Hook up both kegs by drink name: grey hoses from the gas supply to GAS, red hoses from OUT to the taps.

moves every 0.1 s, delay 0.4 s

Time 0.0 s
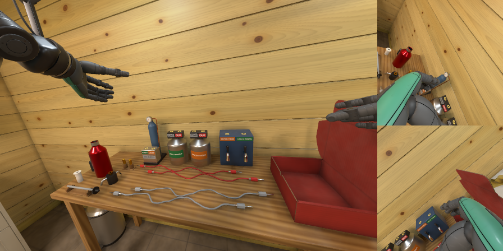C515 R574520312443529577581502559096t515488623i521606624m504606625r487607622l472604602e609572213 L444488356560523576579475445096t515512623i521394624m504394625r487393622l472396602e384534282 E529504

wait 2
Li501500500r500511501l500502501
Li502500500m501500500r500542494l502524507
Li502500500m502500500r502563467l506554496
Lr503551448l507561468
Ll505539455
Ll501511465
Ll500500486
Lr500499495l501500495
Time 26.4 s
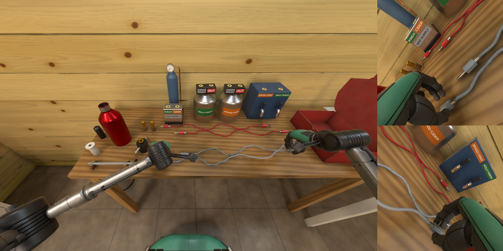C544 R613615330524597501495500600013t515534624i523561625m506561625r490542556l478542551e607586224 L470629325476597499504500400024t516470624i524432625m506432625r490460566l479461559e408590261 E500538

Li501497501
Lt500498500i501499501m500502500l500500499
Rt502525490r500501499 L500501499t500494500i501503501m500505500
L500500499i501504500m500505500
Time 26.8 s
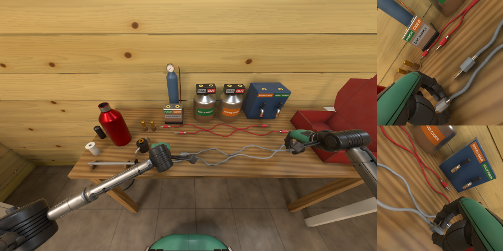C544 R613615330524597501495500600013t515534624i523561625m506561625r490542556l478542551e607586224 L470630325476597500504501400026t515474625i523435625m506432625r490460566l479461560e408590261 E500538

Lt500495500i500506500m500506500
Lt500495500i500507500m500506500
Lt501500500i500504500m500501500
L500502499t501491497i499504498m500503498r500500499
L500503499t502481493i498507496m499507495r500500497l501500498
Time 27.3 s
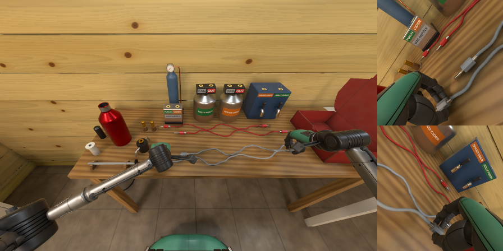C544 R613615330524597501495500600013t515534624i523561625m506561625r490543556l478542551e607586224 L470630325476597499504500400017t515469625i524437626m506437626r490460566l478461559e408590260 E500538

L500503499t503473489i498512495m499512494
L500503499r500500497l501499497
Lt502476491r500500497
Lr500500497l501500498
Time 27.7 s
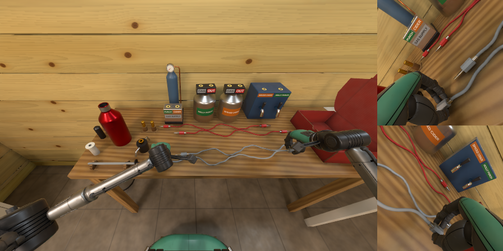C544 R612615330524597501495500600013t515534624i523561625m506561625r490543556l478542551e607586224 L470630325476597499504500400014t515468624i524439625m506439625r490460565l479461559e408590261 E500538

Lr500500497l500500498
hold
L500501498499500501500r500499497l500500498
L500498497
L500491497r500499497l500499498
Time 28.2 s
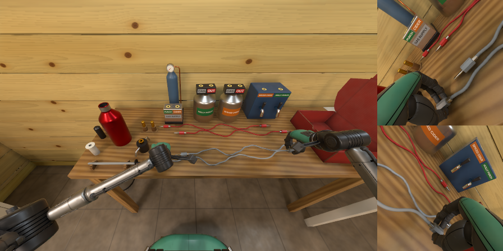C544 R613615330524597501495500600013t515534624i523561625m506561625r490543556l478542551e607586224 L470630325476597500504501400013t515467624i524439625m506439625r490460561l479460555e408590261 E500538

L499482499499500500500t502477491l500499498
L499475500t501484494i498509497m500508497r500499498
L500472499l500499499e500493510
L500480499r499498499
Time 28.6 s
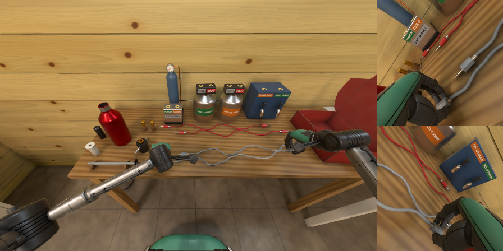C544 R613615330524597501495500600013t515534624i523561625m506561625r490543556l478542551e607586223 L470629324475597499504500400013t515467624i524439625m506439625r490459558l479460553e408590260 E500538

L500491500
hold
hold
hold
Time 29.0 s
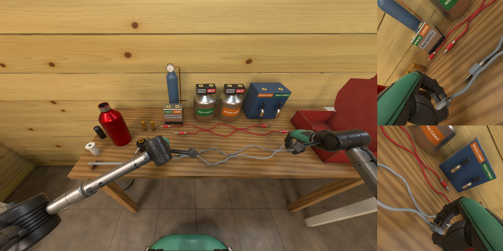C544 R613615330524597501495500600013t515534624i523561625m506561625r490543556l478542551e607586224 L470619324476597499504500400014t515467624i524439625m507439625r490458556l478459551e408589263 E500538

R500499500
R498495502502502502500 L500498502502499498500
R496489505503504504500 L499495505504497496500
R493482510506506507500 L499491509506494493500
R491477513508508510500 L499488512508492490500
R489474515509510512500 L499486513509490489500
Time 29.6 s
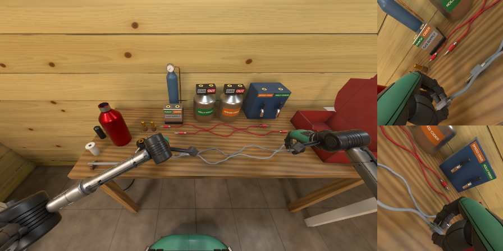C544 R612615330524597501495500600013t515534624i523561625m506561625r490543556l478542551e607586224 L470618324476597498504499400014t515467624i524439625m507439625r490457556l478458551e408588264 E500538

R488472516509511512500 L499486514510490488500
R488472516510511512500 L500486514511490488500
R488472516510510512500 L499486514511490488500
R489472516510510512500 L499486514510489488500
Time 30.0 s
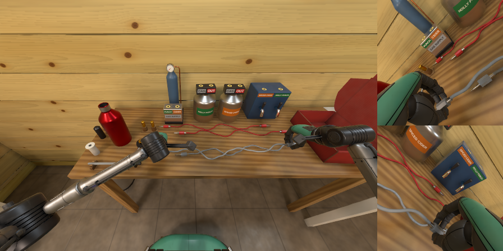C544 R610608334515599508504492600013t515534624i523561625m506561625r490543556l478542551e605588226 L470615328485599505512507401014t515467624i524439625m507439625r490457556l478458551e407589263 E500538

R489472516510511512500 L500487514510490488500
R488474516510511513500 L500487515511490488500
R487474516510511513500 L499488515511490488500e503503498
R487475516510511512500 L499488515511489488500
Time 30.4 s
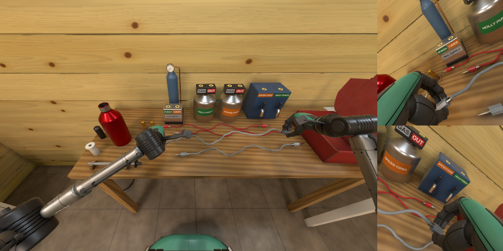C544 R604597342500598520521480596013t515534624i523561625m506561625r490543556l478542551e601592232 L471609335500598519529518406014t515467624i524439625m507439625r490457556l478458551e407590261 E500538

R486476516510510512500 L499488515510489488500
R486478517510510512500 L500488515510490487500
R486480517510511512500 L500488515511490488500
R486481517509511512500 L500489515511490488500
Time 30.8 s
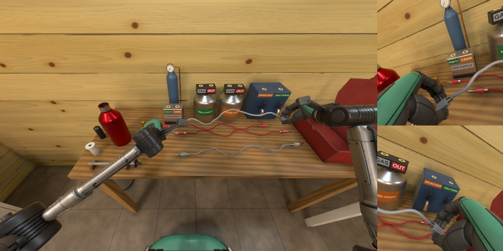C544 R598583350485592537543472586013t515534624i523561625m506561625r490543556l478542551e594595242 L471603342515592536548525416014t515467624i524439625m507439625r490457556l478458551e409592259 E500538

R485482518509511512500 L499490516511490488500
R484484519510511512500 L500490517510490488500
R483486519510511512500 L500491517510490488500
R483487519510511512500 L500491517511489488500e513504503
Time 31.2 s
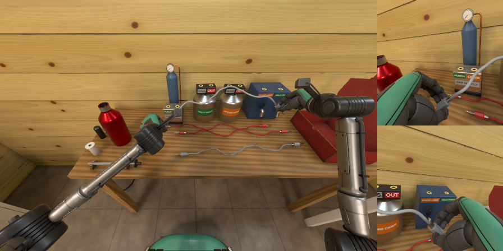C544 R592574358477582553560470574013t514534624i523561625m506561625r490543556l478542551e586598250 L472598350524582552565527429014t515467624i524439625m507439625r490457556l478458551e413595258 E500538

R483488520510511512500e478501513 L500492517511489488500
R482491520510511512500e489498510 L500492517511490488500
R481492521510510512500e496496509 L500493518510490488500
R481494521510510512500e497495510 L500493519510490488500
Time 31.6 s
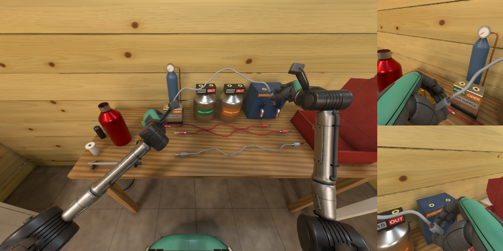C544 R585567366473569567576473559013t514534624i523561625m506561625r490543556l478542551e575599257 L472593357528568567579524443014t515467624i524439625m507439625r490457556l478458551e419597259 E500538

R481494521510511512500e497494512 L500493519510490488500
R481495522510511512500e496493514 L501494520511490488500
R481495523510511512500e494491517 L501496522511489488500
R480499525510510512500e494489518 L504499524510490488500
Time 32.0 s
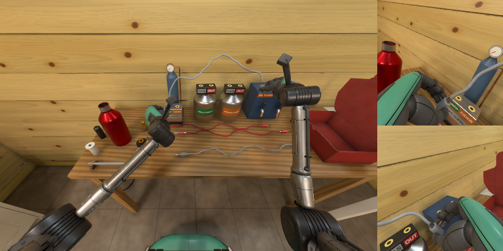C544 R578563374473555579587479545013t514534624i523561625m506561625r490543556l478542551e572598260 L472590365528554579589517457014t515467624i524439625m507439625r490457556l478458551e424598260 E500538

R481502526509509511500e495487519 L506502524509491489500
R485505523506507508500e498488516 L508504521507493492500t502481493i499510496m499509496
R490506517504505506500e501490512 L508506516504496495500t502479492i498511496m499510496
R496504508e502495506 L505504509t503476491i498512496m499512495
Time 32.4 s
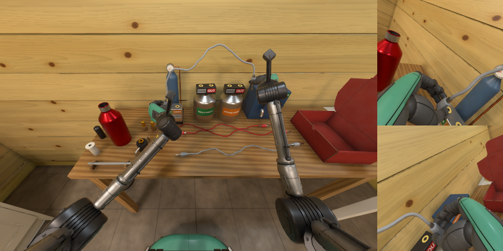C544 R571560384478539589595490528013t514534624i523561625m506561625r490543556l478542551e570595266 L472587374523536590596507473014t515467624i524439625m507439625r490457556l478458551e433598264 E500538

R499501502e501498502 Lt502483495i499509498m499508497
L500500499500500500500i499509497
hold
Li498508497
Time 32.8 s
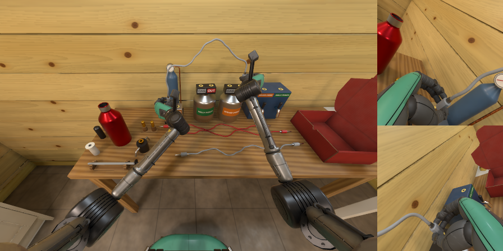C544 R564562395484527595599500517013t514534624i523561625m506561625r490543556l478542551e569590273 L475589384517524595598496483013t514467624i524439625m506439625r490457556l478458551e443596269 E500538

hold
hold
R496500504 L503500504
R491500509 L507501510
